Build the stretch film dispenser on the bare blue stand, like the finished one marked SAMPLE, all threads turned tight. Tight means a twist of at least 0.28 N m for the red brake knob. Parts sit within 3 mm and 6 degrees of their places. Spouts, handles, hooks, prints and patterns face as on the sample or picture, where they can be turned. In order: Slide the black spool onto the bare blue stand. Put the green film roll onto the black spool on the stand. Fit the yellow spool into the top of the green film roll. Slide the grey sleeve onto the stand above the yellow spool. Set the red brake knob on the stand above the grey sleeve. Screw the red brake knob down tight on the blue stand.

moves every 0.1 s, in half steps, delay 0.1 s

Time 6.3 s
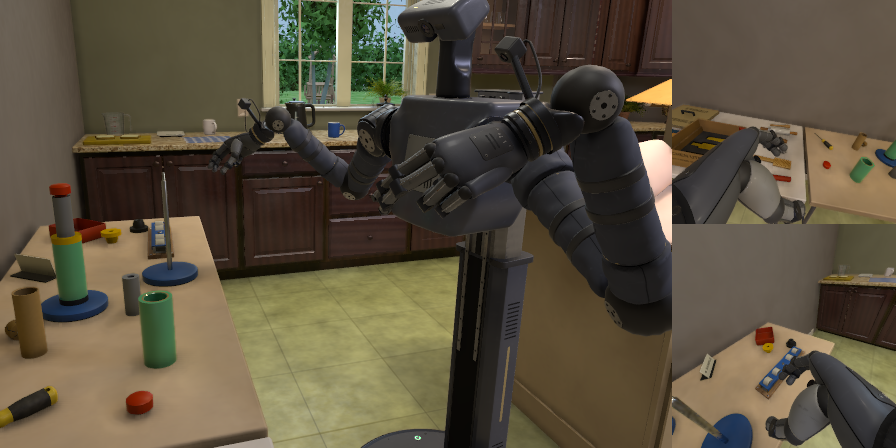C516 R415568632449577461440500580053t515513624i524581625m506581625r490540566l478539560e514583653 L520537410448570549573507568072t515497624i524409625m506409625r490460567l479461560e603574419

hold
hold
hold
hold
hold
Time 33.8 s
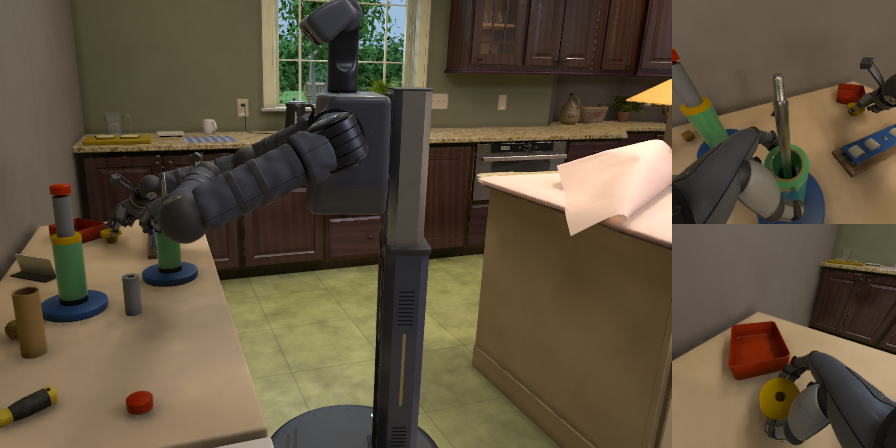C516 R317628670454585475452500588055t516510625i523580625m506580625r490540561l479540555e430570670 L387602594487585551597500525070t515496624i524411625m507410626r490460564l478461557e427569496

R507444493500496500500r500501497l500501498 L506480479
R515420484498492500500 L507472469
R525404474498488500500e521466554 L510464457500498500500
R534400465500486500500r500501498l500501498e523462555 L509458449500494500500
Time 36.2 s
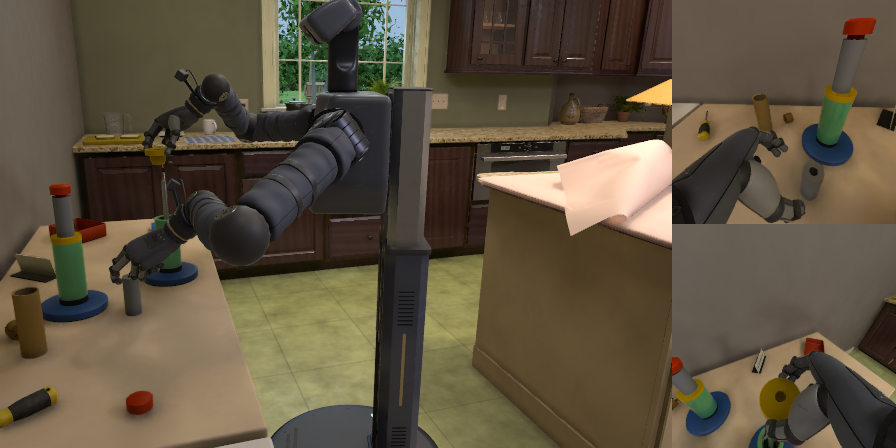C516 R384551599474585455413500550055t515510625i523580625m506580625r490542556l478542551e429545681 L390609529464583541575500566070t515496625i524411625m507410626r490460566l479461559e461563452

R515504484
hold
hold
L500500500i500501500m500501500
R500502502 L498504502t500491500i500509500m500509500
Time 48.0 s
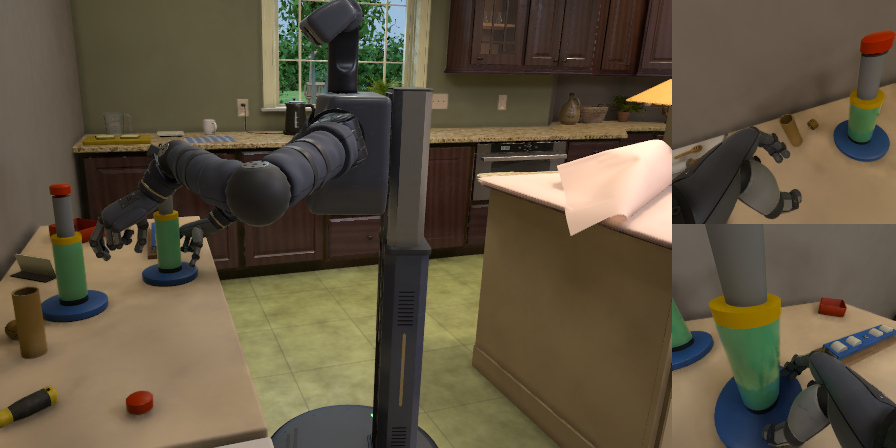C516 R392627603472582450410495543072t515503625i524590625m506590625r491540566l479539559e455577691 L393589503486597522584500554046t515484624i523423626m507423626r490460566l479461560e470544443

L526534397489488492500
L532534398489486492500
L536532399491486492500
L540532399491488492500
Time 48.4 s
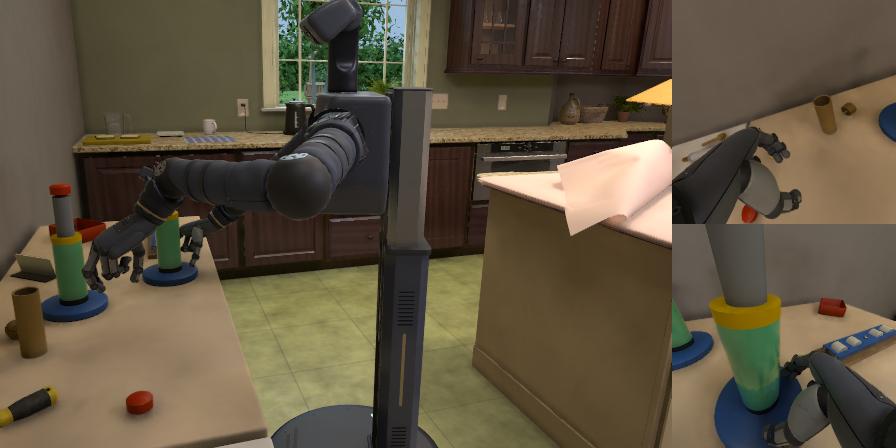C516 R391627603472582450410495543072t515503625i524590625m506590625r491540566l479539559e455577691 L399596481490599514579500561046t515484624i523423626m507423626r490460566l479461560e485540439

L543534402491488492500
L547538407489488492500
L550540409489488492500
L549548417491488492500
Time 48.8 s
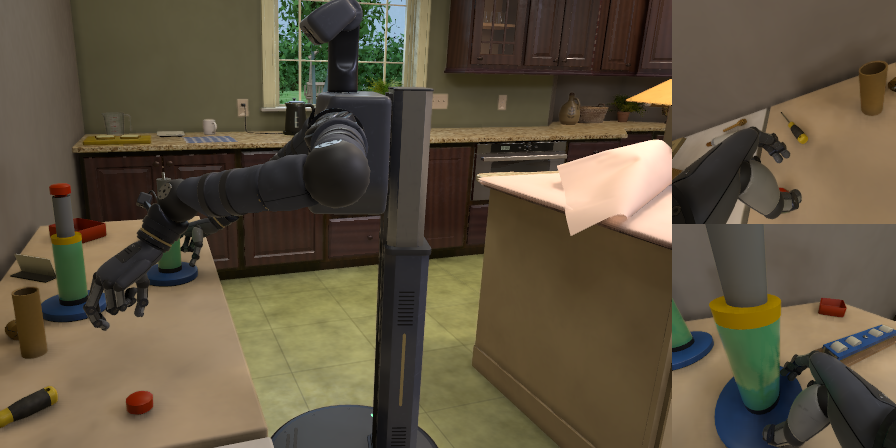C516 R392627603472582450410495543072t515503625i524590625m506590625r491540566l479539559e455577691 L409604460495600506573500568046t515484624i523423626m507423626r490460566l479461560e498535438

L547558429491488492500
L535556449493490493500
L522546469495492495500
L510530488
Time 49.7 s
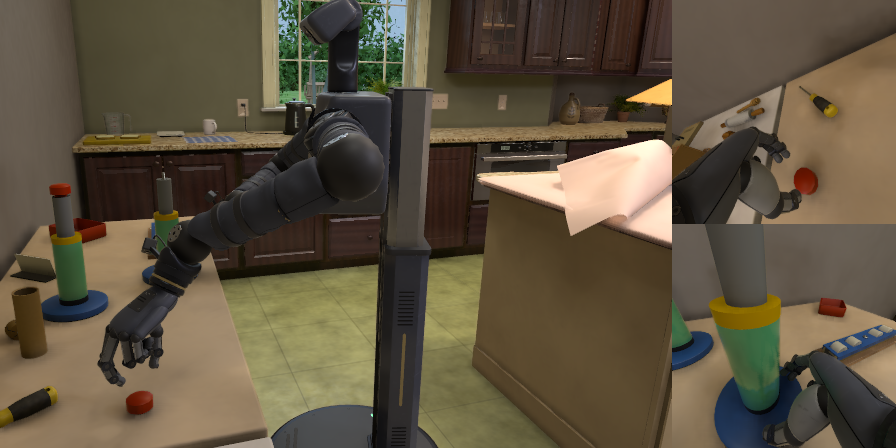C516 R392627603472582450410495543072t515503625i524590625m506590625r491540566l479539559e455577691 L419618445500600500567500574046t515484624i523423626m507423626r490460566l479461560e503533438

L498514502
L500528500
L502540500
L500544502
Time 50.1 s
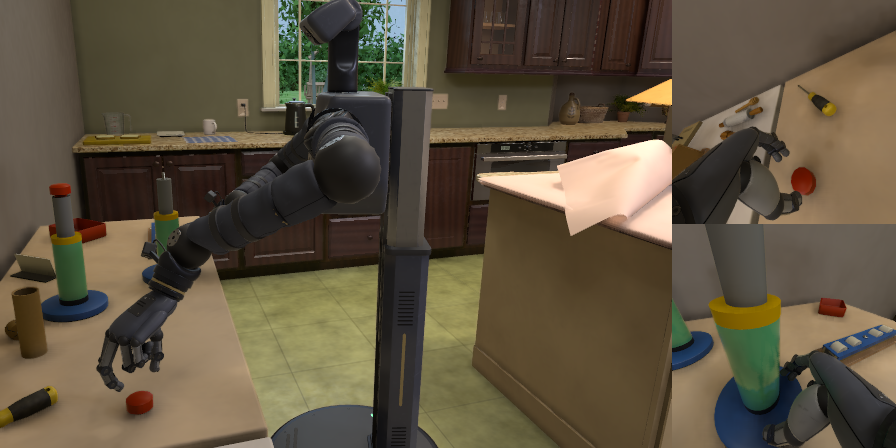C516 R391627603472582450410495543072t515503625i524590625m506590625r491540566l479539559e455577691 L418621445500600500567500574051t515486624i523420626m506420626r490460566l479461560e502534438

L500542500
L500536500
L500528500
L500518500
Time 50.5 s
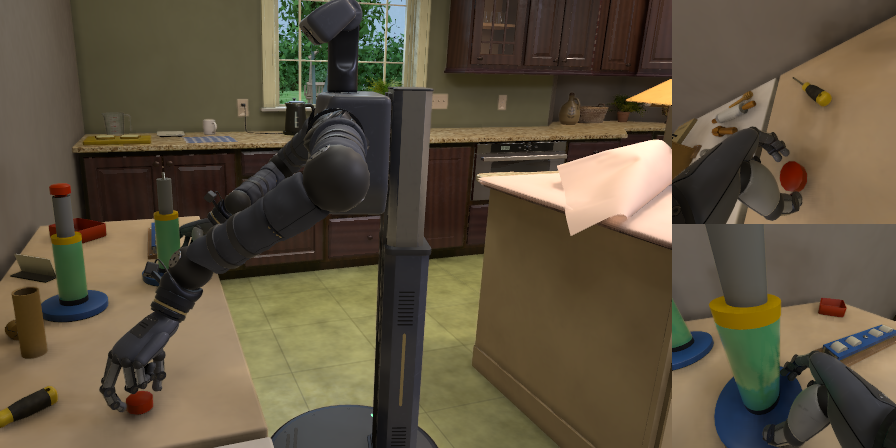C516 R391627603472582450410495543072t515503625i524590625m506590625r491540566l479539559e455577691 L418630445500600500567500574052t515486624i523420626m506420626r490460566l479461560e498537438

L500510500
L500504500
hold
hold
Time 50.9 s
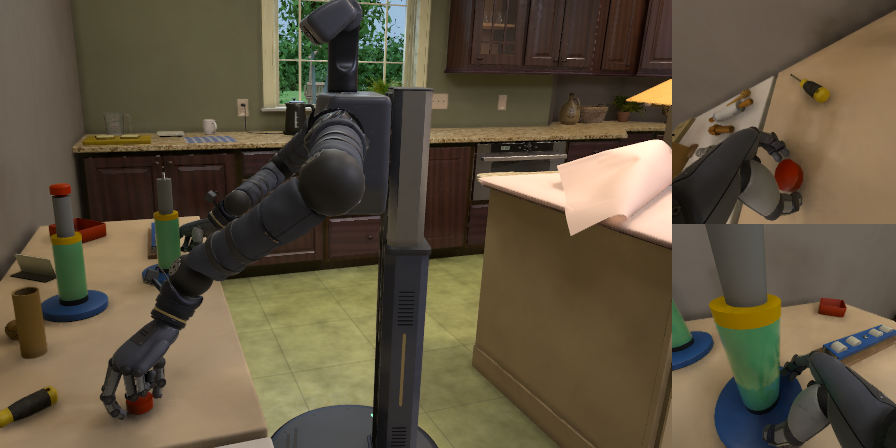C516 R391627603472582450410495543072t515503625i524590625m506590625r491540566l479539559e455577691 L418633445500600500567500574052t515486624i523420626m506420626r490460566l479461560e497539438

Lt500495500i500504500m500505500
Lt500487500i500512500m500513500
Li500512500
Lt500489500i500512500
Lt500495499i500502499m500503498
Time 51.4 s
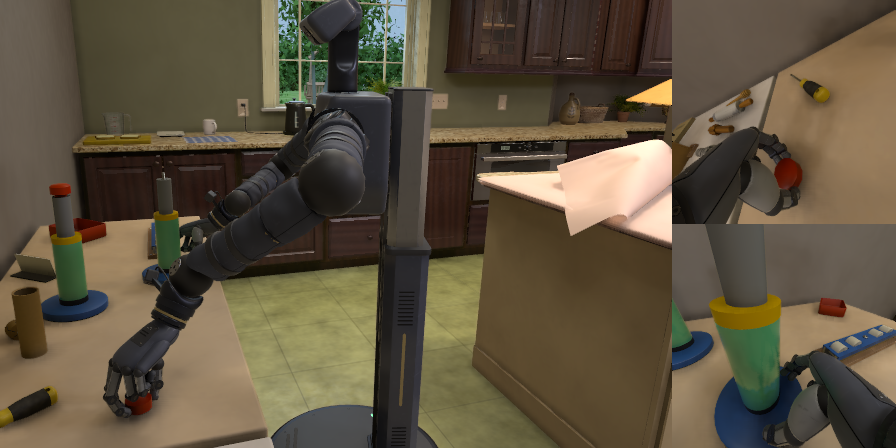C516 R391627603472582450410495543072t515503625i524590625m506590625r491540566l479539559e455577691 L418633445500600500567500574037t515480625i524428626m506428626r490460566l479461560e497539438

Lt501485496i499506498m500507497r500500498l500499498
Lt502475492i499510496m500511495r500500497l501500497
Lt502473492i499512497m500513496l501499497
L500498502t502473492i498514497m500514495r500500497l501499497
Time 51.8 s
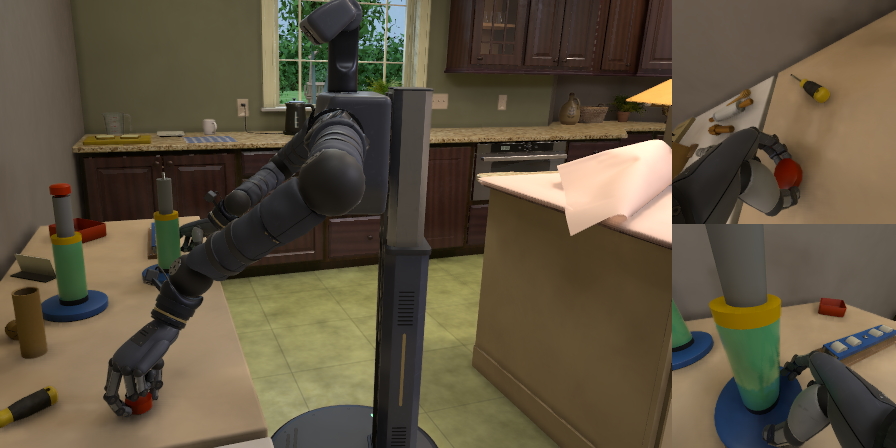C516 R391627603472582450410495543072t515503625i524590625m506590625r491540566l479539559e455577691 L418633445500600500567500574035t515479624i524428625m506429626r490460565l479461558e497539438

L500488502r500500497
L500474502l500500498
L495450507r500500497l500500498
L487428518500502498500
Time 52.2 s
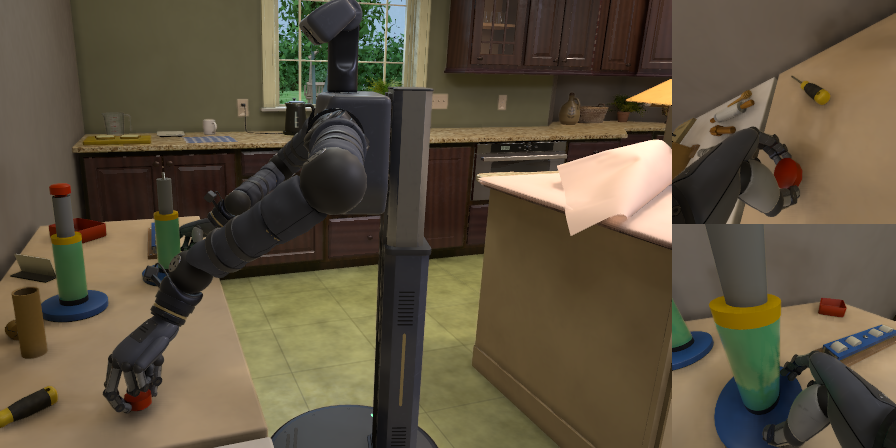C516 R391627603472582450410495543072t515503625i524590625m506590625r491540566l479539559e455577691 L418630445500600500567500574034t515478624i524429626m506429625r490460561l479460555e498538438

L476416534500504498500r500500497l500499498
L464416553500504500500
L456424567500504500500
L452434577500504500500r499499499l500499498
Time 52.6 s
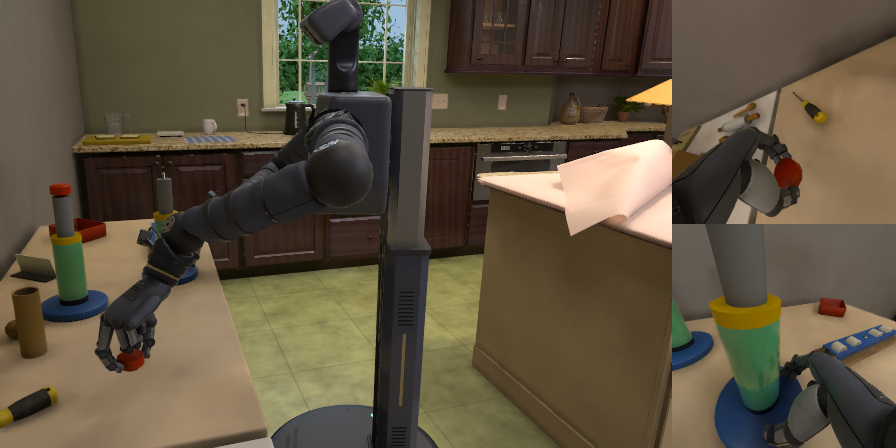C516 R392627603472582450410495543072t515503625i524590625m506590625r491540566l479539559e455577691 L413614452500600500568500573034t515478624i524429626m506429625r491460558l479459553e499536438

L453442583
L456448590500504500500e423522509
L458452592r500499499
L459452594500504500500
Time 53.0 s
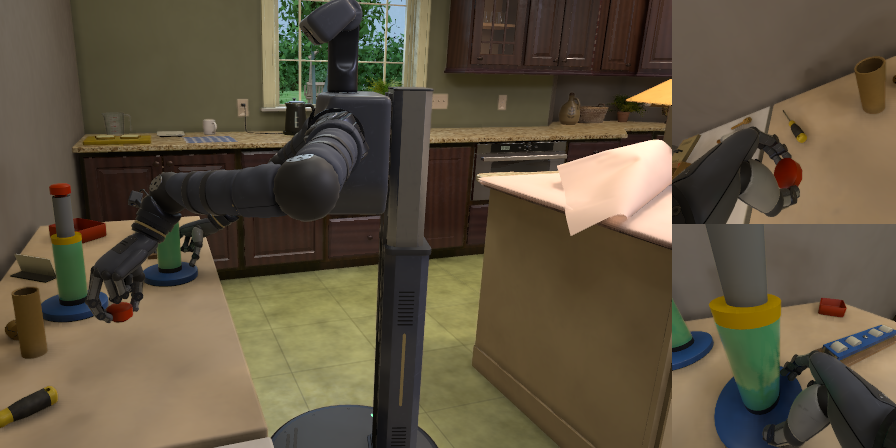C516 R391627603472582450410495543072t515503625i524590625m506590625r491540566l479539559e455577691 L404601469500600500570500571034t515478624i524429626m506429625r490459557l478458551e486541439

L463456597
L465456597500504500500r500498499
L468456600500504500500
L472456601500504500500e404500552
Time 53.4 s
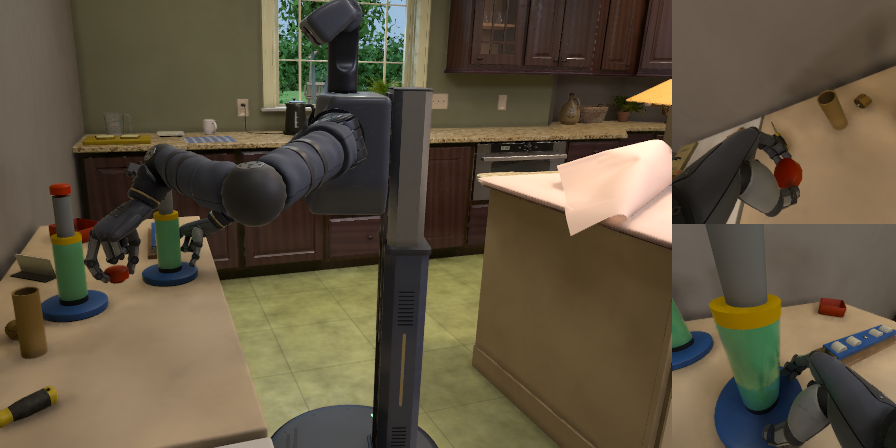C516 R391627603472582450410495543072t515503625i524590625m506590625r491540566l479539559e455577691 L396591490500600500572500569034t515478624i524429626m506429625r490458556l478458551e466545445

L474456601500504500500
L478456602500504500500e412482562
L482456602e415456568
L482456602502504500500e423432570
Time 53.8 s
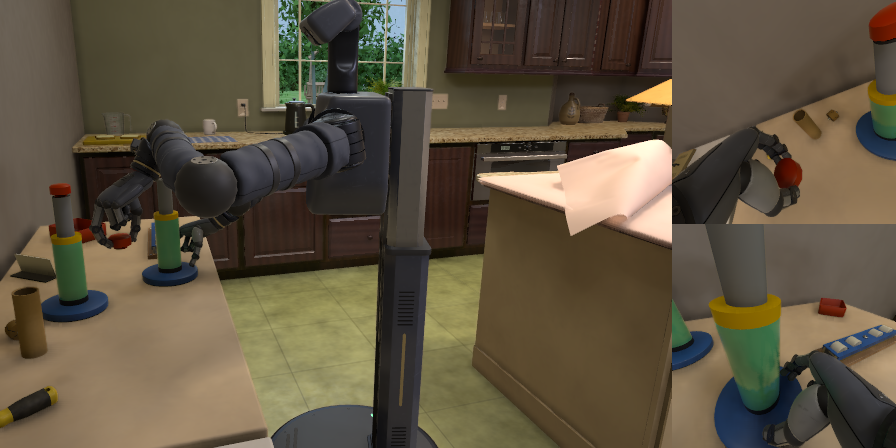C516 R391627603472582450410495543072t515503625i524590625m506590625r491540566l479539559e455577691 L390582511500600500574500567034t515478624i524429626m506429625r490457556l478458551e446544457

L486456603e435422572
L490454604500504500500e441414583
L492456604500504500500e453408585
L494456605500504500500e464406589
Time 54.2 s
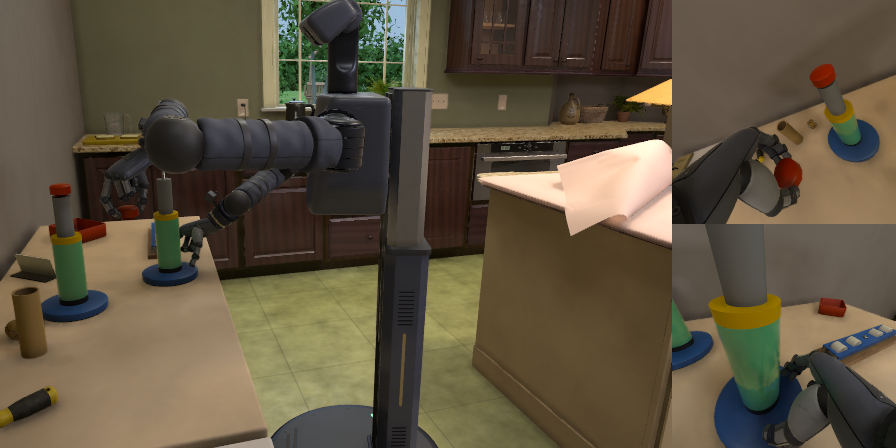C516 R391627603472582450410495543072t515503625i524590625m506590625r491540566l479539559e455577691 L387573533500600500575500566034t515478624i524429626m506429625r490457556l478458551e431528473

L498458603500504500500e476408593
L500458606500504500500e485410599
L500460606502504500500e489432600
L502462606502504500500e485470597
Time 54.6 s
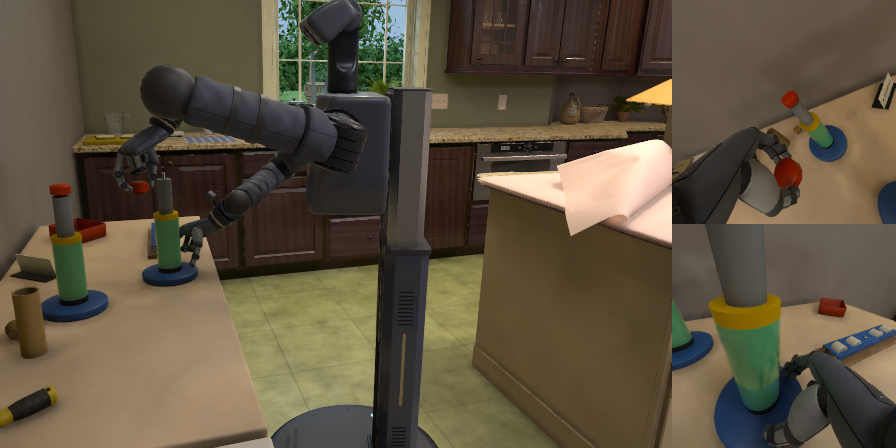C516 R391627603472582450410495543072t515503625i524590625m506590625r491540566l479539559e455577691 L386564555500600499577500564034t515478624i524429626m506429625r490457556l478458551e425508494

L504468606e485490597
L504474606500504498500e491492600
L502484604500504500500
L501494598502504500500
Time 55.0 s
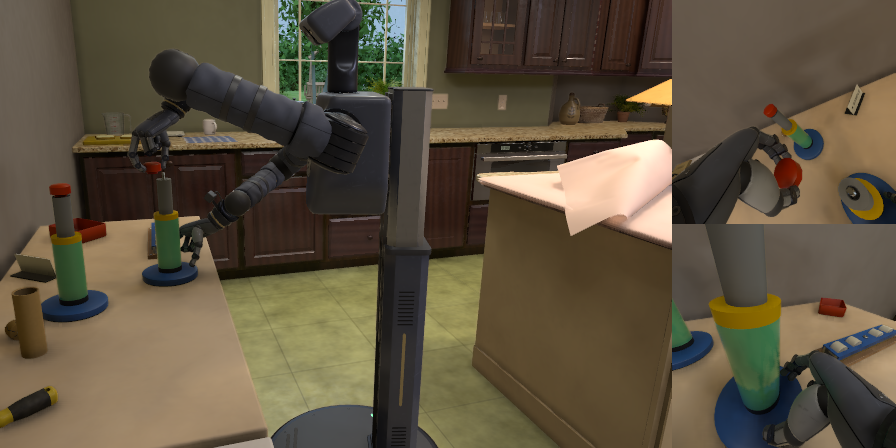C516 R391627603472582450410495543072t515503625i524590625m506590625r491540566l479539559e455577691 L387557578501600500579500562034t515478624i524429626m506429625r490457556l478458551e423503515

L499504573
L498508546500502500500
L499508520
hold
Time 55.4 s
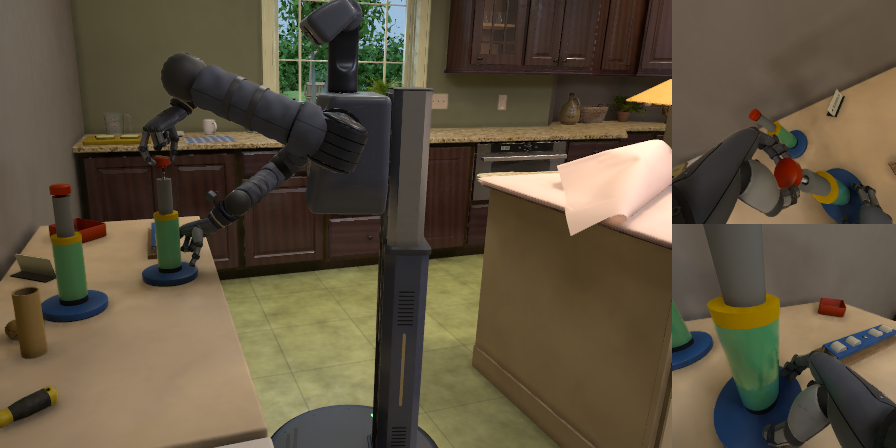C516 R391627604472582450410495543072t515503625i524590625m506590625r491540566l479539559e455577691 L387557595501600500580499560034t515478624i524429626m506429625r490457556l478458551e422505531

L500500498502500502500
hold
hold
R500502500
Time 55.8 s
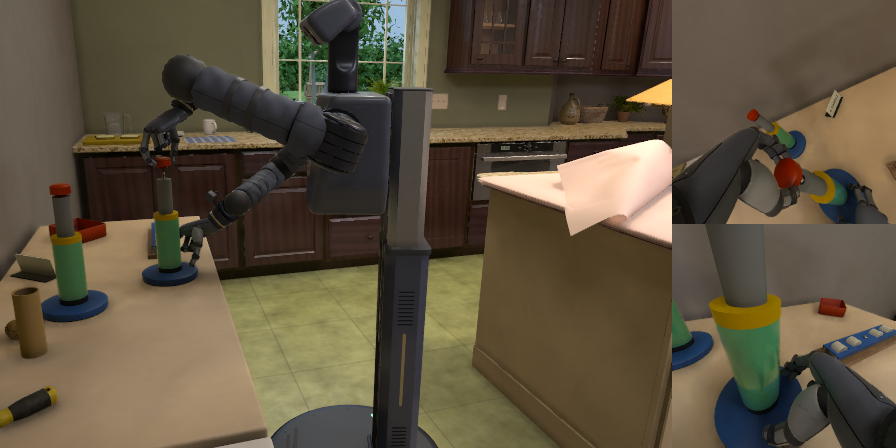C516 R391627603472582450410495543072t515503625i524590625m506590625r491540566l479539559e455577691 L387557595500600500580500560034t515478624i524429626m506429625r490457556l478458551e422505531

R500510500
R500518498
R500522498
R502528498t500501500
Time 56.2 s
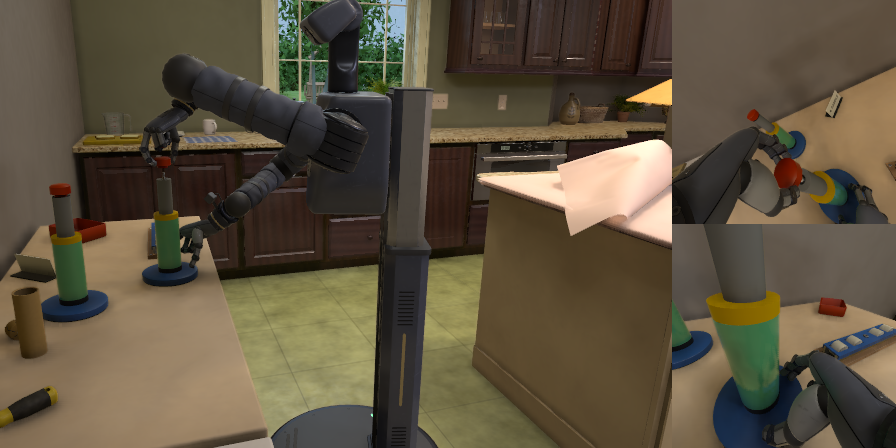C516 R391628603471582450410495543072t515503625i524590625m507590625r491540566l479539559e455577691 L387557595500600500580500560034t515478624i524429626m506429625r490457556l478458551e422505531

R500528498
hold
Rt497501500
Rm497500501
Rt496502500m497500502
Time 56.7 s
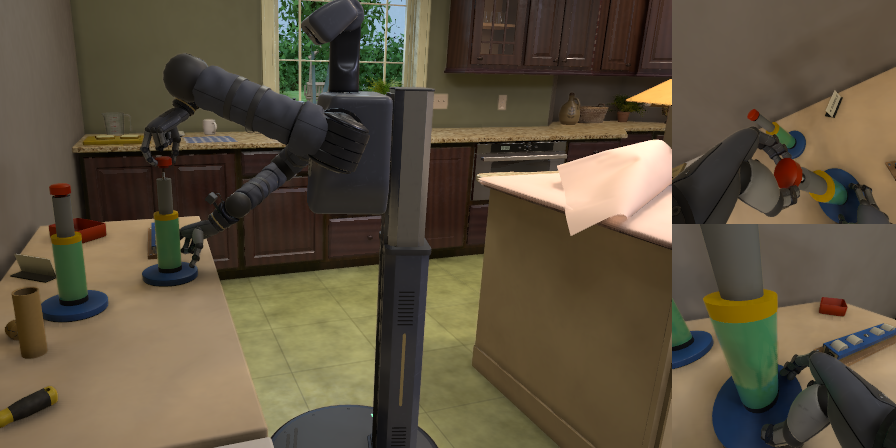C516 R391629604471581449410495542072t517503624i524590625m508590624r491540566l479539559e456577692 L387557595500600500580500560034t515478624i524429626m506429625r490457556l478458551e422505531

R501530496m496500502 L492504499
L492510499
Rt495502500 L492514499
Rm496500502 L492514499
Rt495502500 L492514499
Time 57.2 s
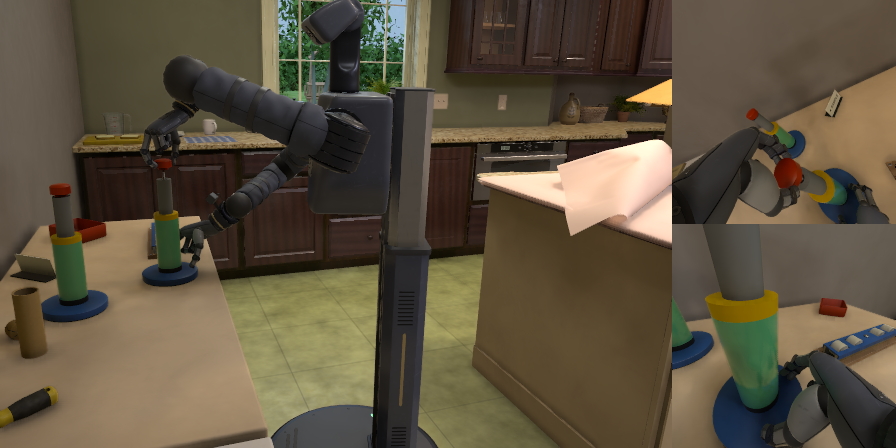C516 R392628604471581449410494542072t517503624i524590625m507590625r491540566l479539559e456578692 L387559595500600500580500560034t515478624i524429626m506429625r490457556l478458551e422506531

Rt494502500m496500502 L494514499
L494514499
R499532496501502496500t494503500m496501501 L494514501
L494514501
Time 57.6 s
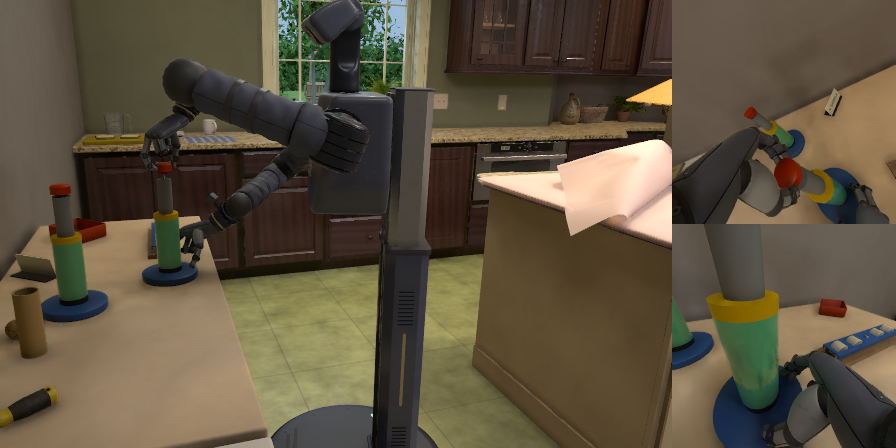C516 R391628604470581450410494543072t516503624i524590625m507590625r491540566l479539559e456578691 L387561595500600500580500560034t515478624i524429626m506429625r490457556l478458551e422507531

L494514501
R500532498 L492514499
Rt494503501 L492514499e500500498
Rm496500502 L494510499e502496500
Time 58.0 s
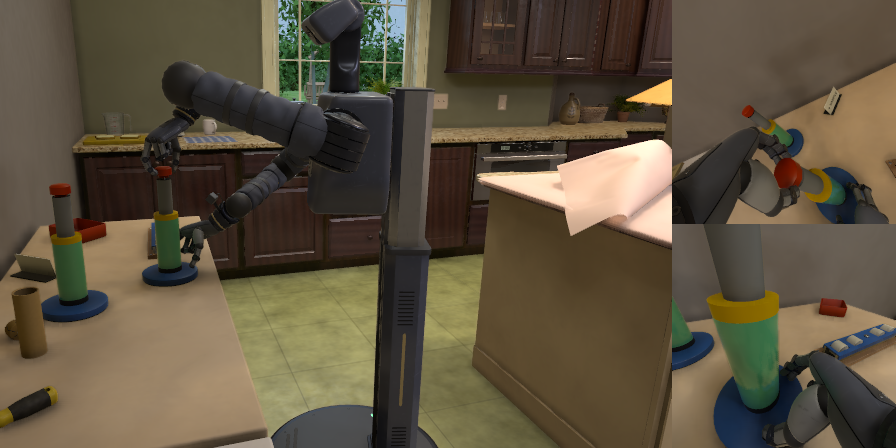C516 R392628603471581449410494543072t516503624i524590625m506590625r491540566l479539559e456578691 L387564595500600500580500560034t515478624i524429626m506429625r490457556l478458551e421509531

hold
hold
Rt498504500i500498500m499498500
Rt500512499i500494500m500494499r499501498l500500498 L492504499
R498532498t500520499i499490500m500490499r500500497
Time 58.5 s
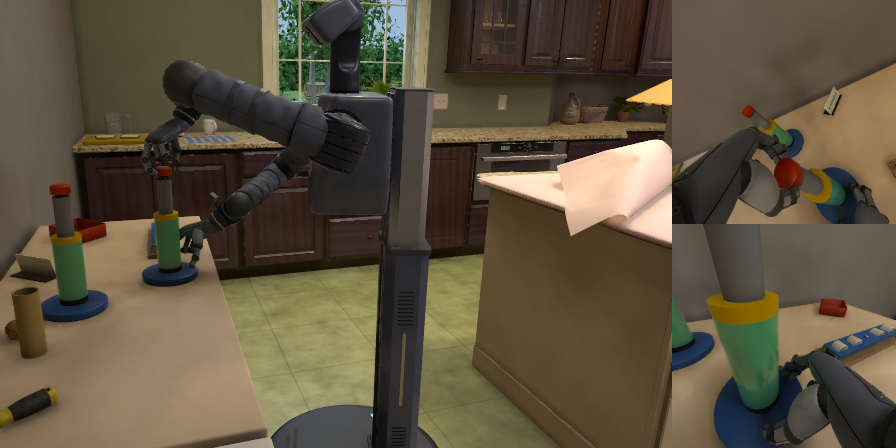C516 R392628603471581449410494543071t516504625i524589625m506590625r491540566l479539559e456578692 L387564595499600500580500560034t515478624i524429626m506429625r490457556l478458551e421508531

Rt499522498i499491500m499488499l501500497
Rt499522499r500500497
Ri500498500r500500497l501500497
L494504499
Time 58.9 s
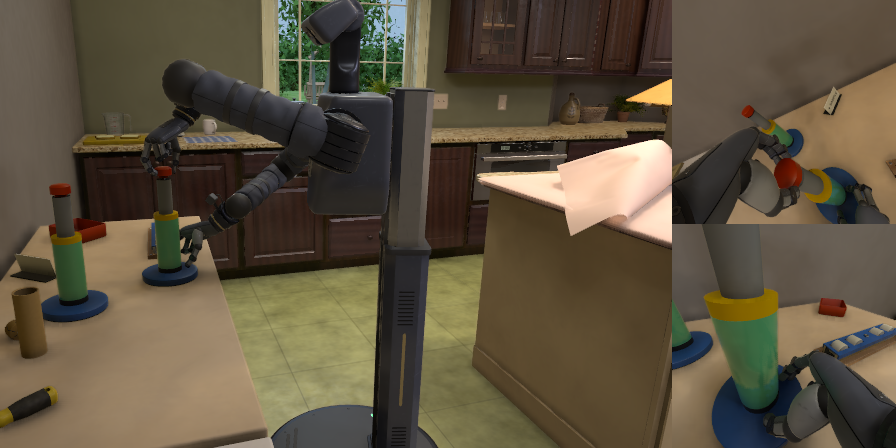C516 R391629604470581450410493543052t520518624i523579625m508589623r491540562l480539556e456578691 L387563595500600500580500560034t515479624i524429626m506429625r490457556l478458551e421508531

Rr500500497l500500498
Rl500500498
Rr500501497 Lt503475493m500512496
Rt496500500i500503500m498493501l500501498 L494504499500514500500t501488498i499506499m500506499
R503526496t495495500i500505500m498495501 L494508499500538498500t500499500i500501500m500501500
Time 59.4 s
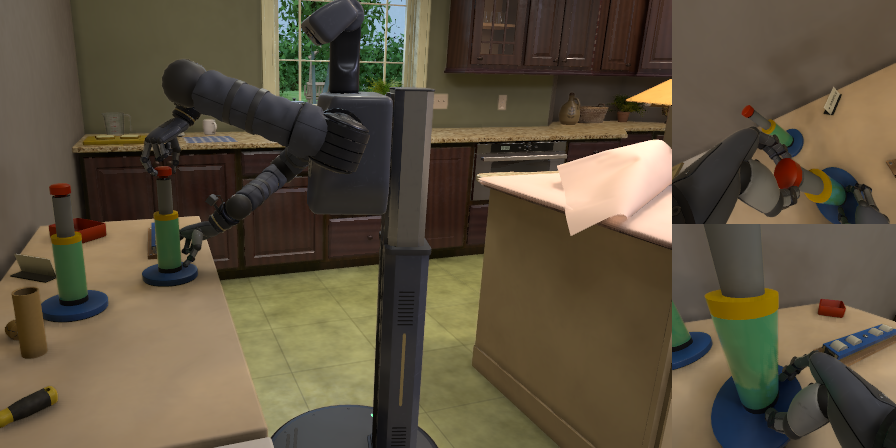C516 R391629604469581450410493543048t520521624i523579625m508589623r491540559l479539553e456579691 L387563595500600500580500560034t515479624i524429626m506429625r490457556l478458551e421508531

R503528496t495492500i501506500m498497501r499501499 L494508499500564498500t500499500i500501500m500501500e492510442
R503530496t495490500i501505500m498498501r499502499l500501500 L496508499500586498500t500499500i500501500m500501500e487528421
R503532496t495489501i501504500m498499502r499502500 L496508499500598500500
Rt495488501i500503500m498500502r500501502l500500502 L496508499500602500500t499492499i500504499m501503499r500503510l501503508
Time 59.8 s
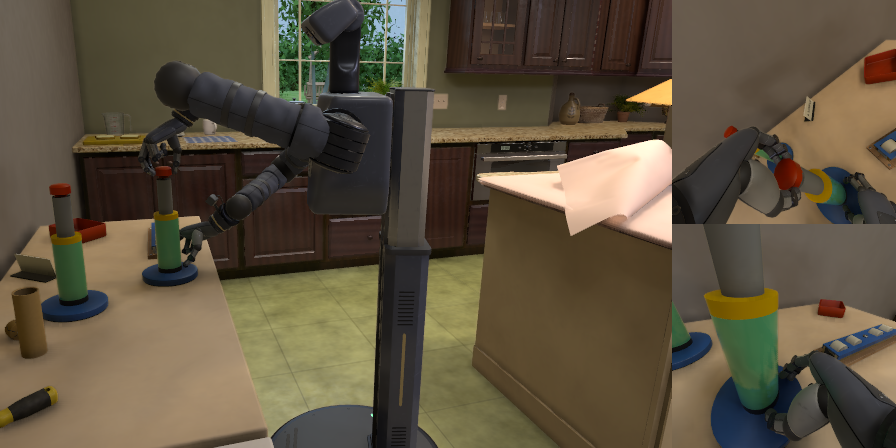C516 R391629604469581450410492544052t520520624i524585625m508588623r490541557l479540552e456579691 L387564595500600500597500522037t516481625i524428626m506429626r490457556l478458551e420510520

Rt495488501r500499503 L496508499500602500500t500485497i499508498m500507498r500503507l501502506
Rt495487501i500502500m498501502r500499504l500499503 L496508499500602498500t500478495i499512498m500510497r500501503l500501503e505536426
Rr500499503l501499503 L494508499500602498500t501477494i498512497m500511496r500500497l500499498
Rr500499503 L494506499500598500500
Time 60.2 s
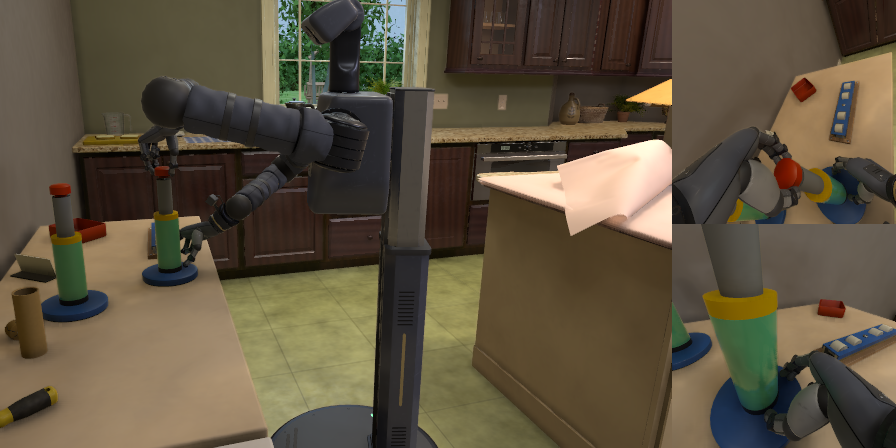C516 R391629604469581450410492544054t521519624i524588626m509587623r490541560l478540554e456579691 L387564595500600499587499451035t516479624i524429625m506429625r490460562l479460556e420517503

Rt494486500l501500502 L494506499500594500500t500480495i498511497m500510497r500500497l501499498
Rr500500502 L494508499500592500500t500481496i499510498m500509498r500499497l500499498
Rl500500501 L494506499500594498500t500482496l500499498
Rm498502502l500500501 L492506499500598498500l500499498e487544540
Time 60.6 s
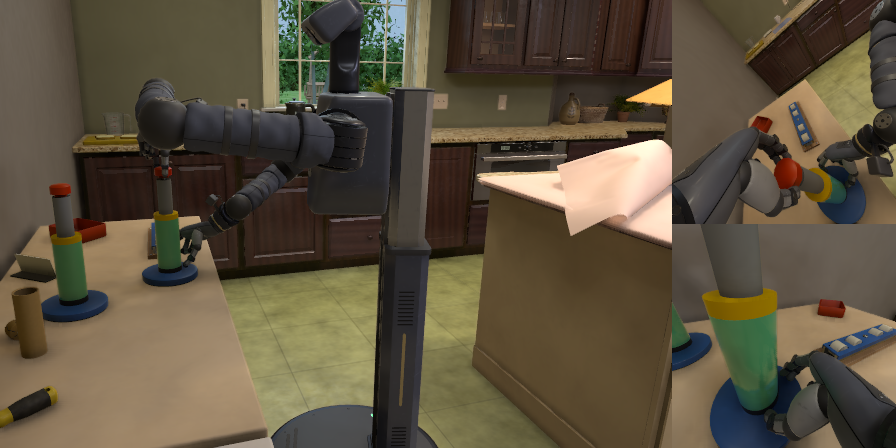C516 R391629604469581450410492544055t521518624i524589626m509587623r490540563l479540557e456579691 L387564595499600499537499407035t516479624i524429625m506430625r490459558l479459553e420526498

Rr500500501 L492508499500596498500t500483496m500508497r499499498e486526556
L494508499502582498500t500485497i498509498e488512559
Ri500501500l500500501 L494506499500560498500t499486497m500507498r500499499
L494506499500532500500t499485497r500499499
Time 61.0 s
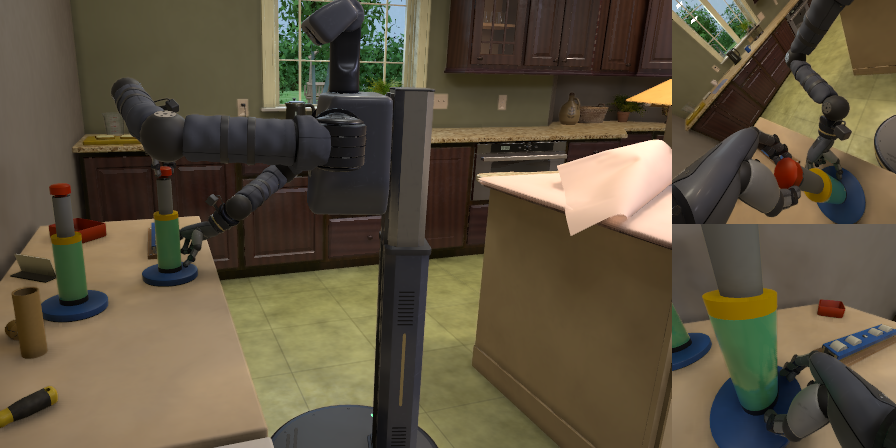C516 R391629604469581450410492544055t521518624i524589626m509587623r490541564l479540558e456579691 L387564595500600500472500404035t516479624i524429625m506430625r490458556l478458551e417532508

Lt499484497m500508498
Lt499482496
hold
Lt500489498i499506499m500505499
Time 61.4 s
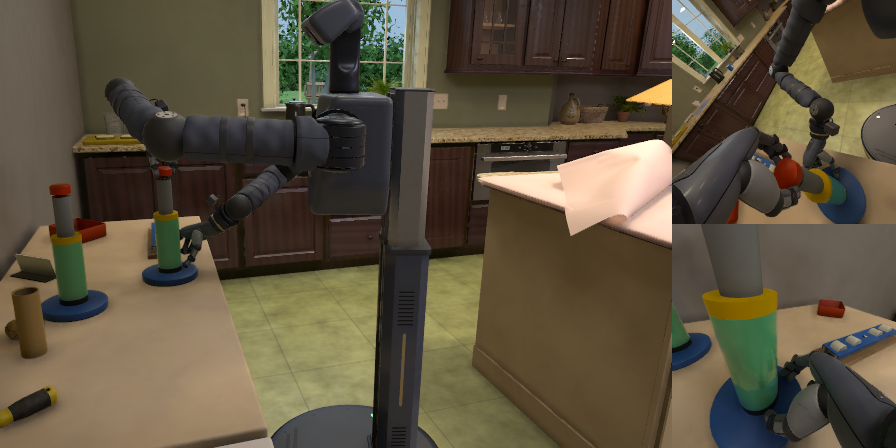C516 R391629604469581450410492544055t521518624i524589626m509587623r490541564l478540558e456579691 L387564595499600500459500409035t516479624i524429625m505429625r490457556l478458551e417532511

L492506499500496500500t500497500i500502500m500501500
L492504499500488500500t500501500i500499500m500499500
L492504499500478498500t500502500i500498500m500498500
L494502499498464498500t500503500i500496500m500497500
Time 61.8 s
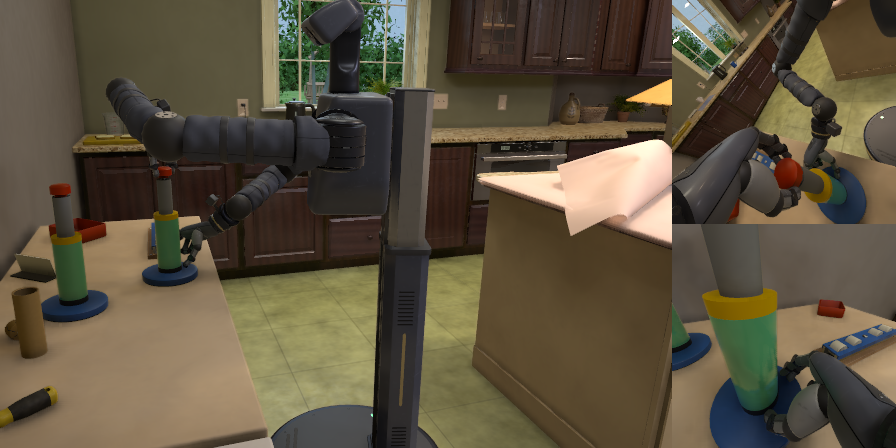C516 R391629604469581450410492544055t521518624i524589626m509587623r490541564l478540558e456579691 L387564595499600500465500406038t516481625i524428626m505428626r490457556l478458551e417532510

L494502499498434500500t500504500i499495500m500495500r500501501l500500501
L494500499500410500500i499495500r500501504l501502503e515462440
L496500499502406500500t499501500i500498500m501497500r500501503l501502505
L498500500502410500500r500501506l500501503
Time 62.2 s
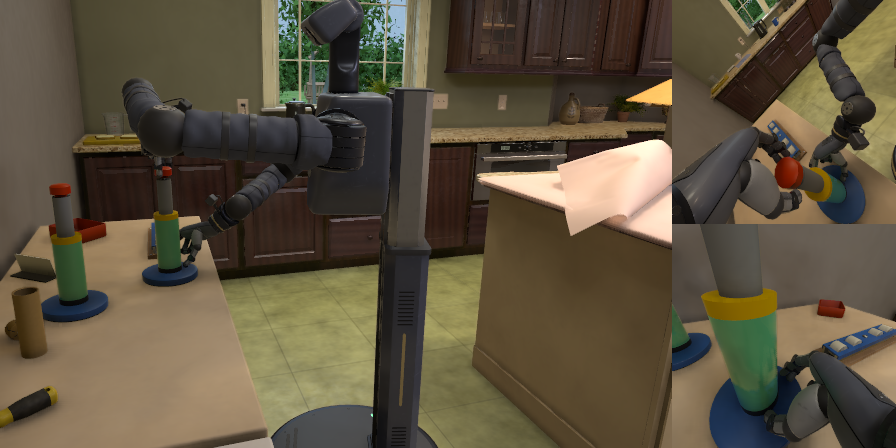C516 R391629604469581450410492544055t521518624i524589626m509587623r490541564l478540558e456579691 L386564595500600499515499401047t516484625i523422626m505423626r490458558l479459553e419529501

L498502502502412500500l500500502
L496502501502410498500r500500504l500500502e507454509
L496502501500406498500r500500502e499470530
L494502501500402498500r500500502l500500502
